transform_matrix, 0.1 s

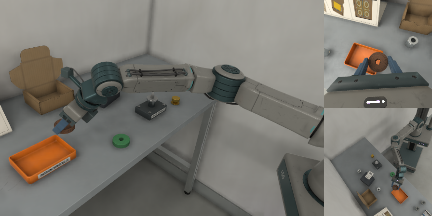R 849 44 104, 61 -1 -80, -3 -100 -1, 57. Camera 484 561 575, 13 -83 -54, -97 -23 12
matrix: 0.795 -0.028 0.606 0.849 -0.031 -1.000 -0.006 0.044 0.606 -0.014 -0.796 0.104; gripper: 0.057

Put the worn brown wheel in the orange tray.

matrix: 0.791 0.034 0.611 0.875 0.021 -0.999 0.028 0.087 0.611 -0.010 -0.791 0.091; gripper: 0.047
